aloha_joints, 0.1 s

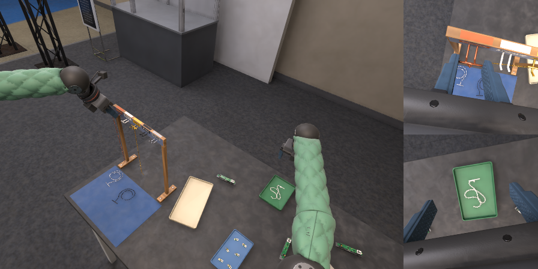R joints 99 17 -101 40 -84 77 -158, 1135 -211 197, 26 0 -97, 0 -100 0, 106. L joints -25 116 37 112 99 -66 36, 743 452 360, 46 -3 -89, -5 -100 0, 34. Torso joints 572. Camera 328 -248 962, 62 40 -68, 59 -80 7
[-0.443, 2.027, 0.654, 1.953, 1.728, -1.156, 0.629, 0.30, 1.721, 0.297, -1.759, 0.690, -1.469, 1.339, -2.749, 0.96, 0.572]

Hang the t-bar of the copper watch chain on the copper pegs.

[-0.466, 2.042, 0.652, 1.938, 1.725, -1.131, 0.628, 0.25, 1.723, 0.298, -1.760, 0.692, -1.470, 1.340, -2.748, 0.96, 0.572]
